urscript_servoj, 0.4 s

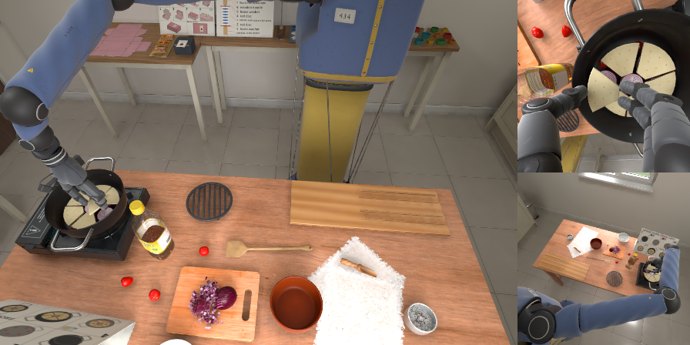R joints 106 62 -127 63 -69 25 -159, 786 -772 202, 4 15 -99, -31 -94 -16, 53, tips 0 -39 176, 15 36 178, -15 36 178. Torso joints 907. Base. Camera 1222 -150 970, -63 -13 -77, -17 98 -3
servoj([1.8509, 1.0816, -2.2156, 1.1056, -1.2122, 0.4361, -2.7798])
rq_move(166)
set_thumb([0.000, -0.039, 0.176])
set_index([0.015, 0.036, 0.178])
set_middle([-0.015, 0.036, 0.178])
set_torso([0.907])
set_base([0.000, 0.000, 0.0000])

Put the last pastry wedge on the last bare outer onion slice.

servoj([1.7965, 1.0793, -2.2070, 1.1043, -1.1608, 0.4224, -2.7710])
rq_move(191)
set_thumb([0.000, -0.036, 0.176])
set_index([0.015, 0.034, 0.178])
set_middle([-0.015, 0.035, 0.178])
set_base([0.000, 0.000, 0.0003])
